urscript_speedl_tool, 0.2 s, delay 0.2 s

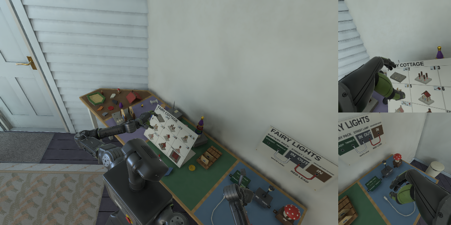R 447 980 447, 5 79 61, 92 20 -33, 6, tips 15 37 124, 24 57 126, 6 57 125, -10 40 66, -21 39 60. L -35 1011 933, 54 78 32, -20 49 -85, 78, tips 15 0 125, 24 -92 126, 6 -93 125, -10 -40 66, -22 -39 59. Base. Camera 2102, 5 70 71, 100 -7 0

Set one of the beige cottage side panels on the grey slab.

speedl(in_tool([0.000, 0.000, 0.000, 0.00, 0.00, 0.00]), a=5) # right
rq_move(240) # right
set_thumb([0.000, 0.000, 0.000]) # right
set_index([0.000, 0.000, 0.000]) # right
set_middle([0.000, 0.000, 0.000]) # right
set_ring([0.000, 0.000, 0.000]) # right
set_little([0.000, 0.000, 0.000]) # right
speedl(in_tool([0.052, 0.069, 0.060, -0.17, 0.01, -0.26]), a=5) # left
rq_move(99) # left
set_thumb([0.000, -0.018, 0.000]) # left
set_index([0.000, 0.026, -0.001]) # left
set_middle([0.000, 0.019, 0.000]) # left
set_ring([0.000, 0.000, 0.000]) # left
set_little([0.000, 0.000, 0.000]) # left
set_base([0.000, 0.000, 0.00])
